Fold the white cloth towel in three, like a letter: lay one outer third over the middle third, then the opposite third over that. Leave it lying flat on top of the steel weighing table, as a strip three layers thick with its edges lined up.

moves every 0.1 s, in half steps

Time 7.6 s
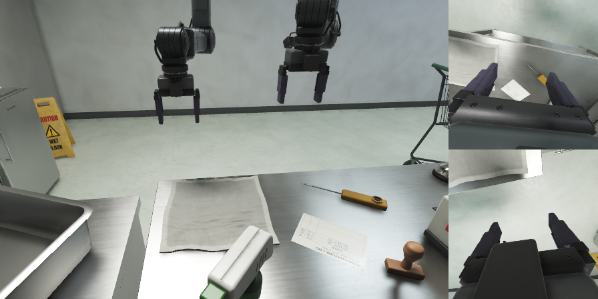C528 R467569423500600500401500487094e479520513 L552551416500600500599500513094e589513497

hold
hold
Le506498494
hold
Le510498491
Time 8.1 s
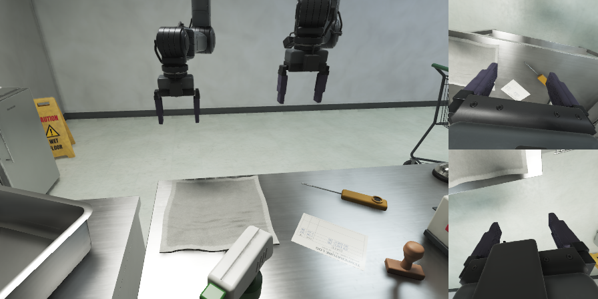C528 R467569423500600500401500487094e479520513 L552551416500600500599500513094e589513496

hold
hold
hold
B502499498
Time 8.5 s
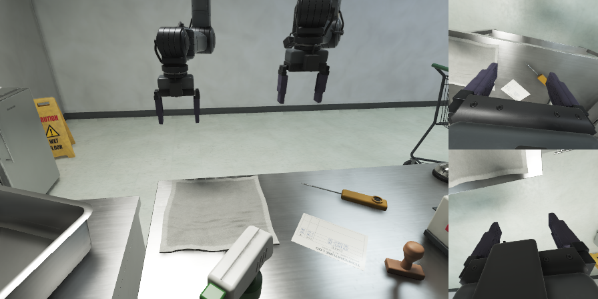C528 R467569423500600500401500487094e479520513 L552551416500600500599500513094e590513495

B510495486
B523489468
B534484454
B539481448
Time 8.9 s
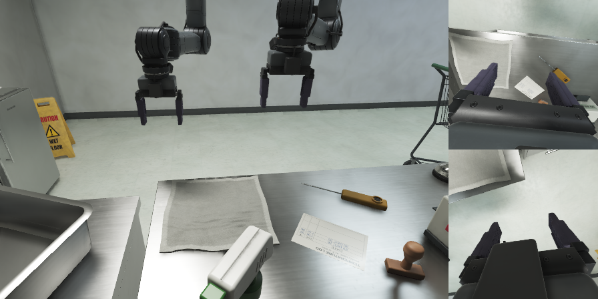C528 R452569420500600500400500497094e474520509 L536551404500600500600500502094e584513482

B536482451
B526487464
B512494483
hold
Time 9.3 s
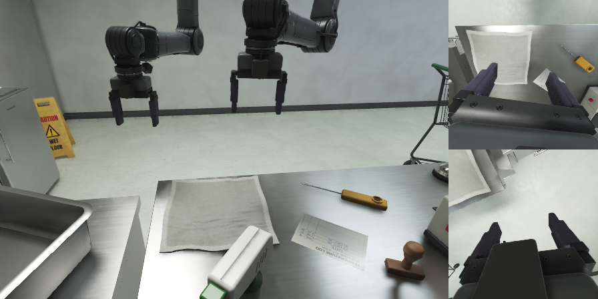C528 R439569418500600500400500507094e468520504 L520551394500600500600500493094e574513464

hold
hold
hold
hold
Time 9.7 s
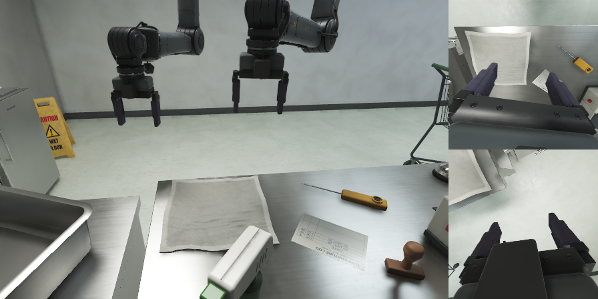C528 R439569418500600500400500506094e468520504 L521551395500600500600500494094e574513465

R513492492500520500460 L502502507500476500460
R527486484500540500460 L502504513500452500460
R532484482500546500460 L505504515500444500460
R531482483500546500500 L505504517500444500460
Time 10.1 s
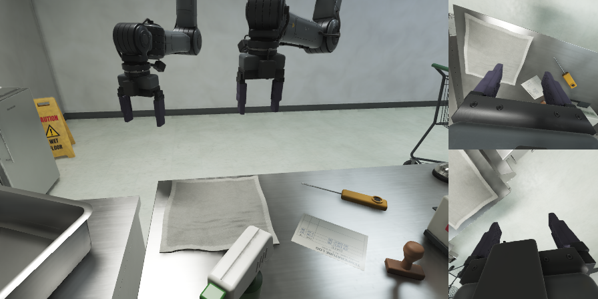C528 R445567415500600500406500534094e466520503 L522552397500600500596500528069e576513465

R531482483500544500500 L503504516500444500460
R530484481500544500500 L503504516500442500467
R530484481500546500500 L504504514500444500500
R532482482500546500460 L504504514500444500500
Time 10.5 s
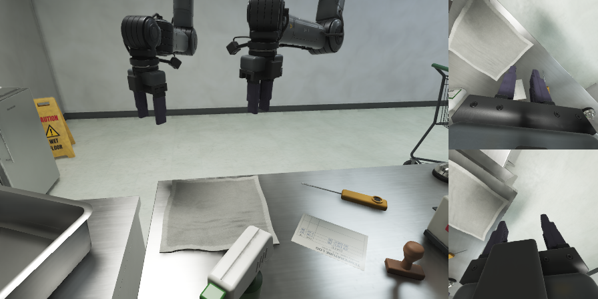C528 R452563411499600500424499564058e462520500 L522553401500600500575500566028e579514465

R532482482501546498462 L503504516500444500500
R531484483501546498500 L503504516500444500500
R531484483500546500500 L503504516502444501500
R532484482500546500500 L503504516502444501500
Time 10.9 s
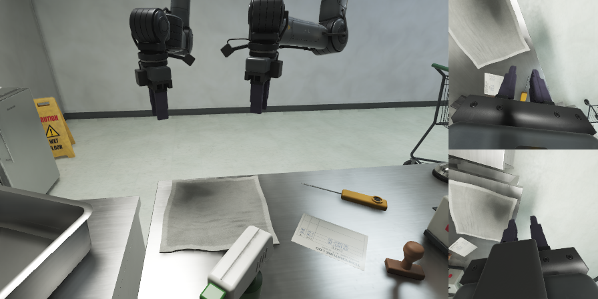C528 R459559407500600500451499587027e459520495 L523554404500600500540500592028e582514464

R530484481500544500500 L504504514500444500500
R529484483500544500500 L504504514500444500500
R529484483498544499500 L503504516500444500500
R529484485500540500500 L504504514500450500500
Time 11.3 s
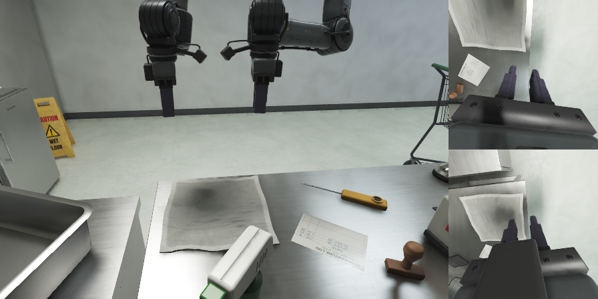C528 R465556404500600500479500598027e457519490 L524554407500600500503500600028e585513463

R519490490500526500500 L501502509500470500500
L499500502500490500500
hold
hold
hold
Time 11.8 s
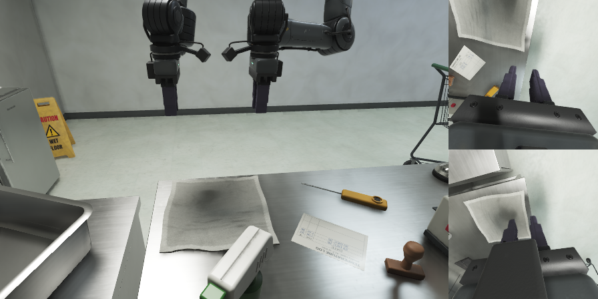C528 R467555402500600500490500600027e456518488 L524555408500600500490500599028e586513462

R500506500 L500506500e500504494
R500516500e500516500 L500516500e500514494
R499528502e500528500 L500526500e501526498
R499536502e502536501 L500536500e498536499
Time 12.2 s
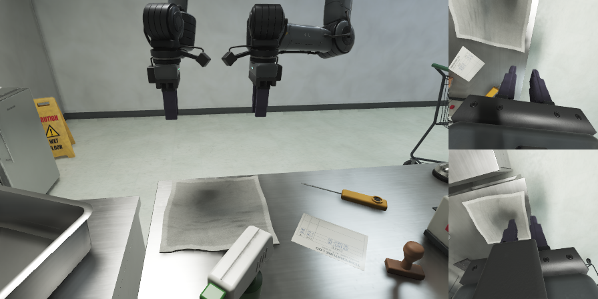C528 R467558402500600500490500600027e456521488 L524558408500600500490500599028e585516462

R500546500e504540501 L500546500e497542503
R501552498e504542501 L500552500e495544507
R500546500e502542501 L500546500e497542503
R499538502e500540500 L500540500e500540500
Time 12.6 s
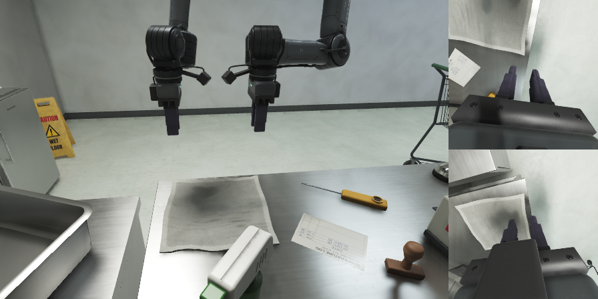C528 R467569402500600500490500600027e457531488 L524569408500600500490500599028e585526463

R498538499e500540500 L500538500e500540500
R498542499e500540500 L500540500e499540502
R500538500e498540499 L500538500e500540500
R500538500e498540499 L500538500e501540498
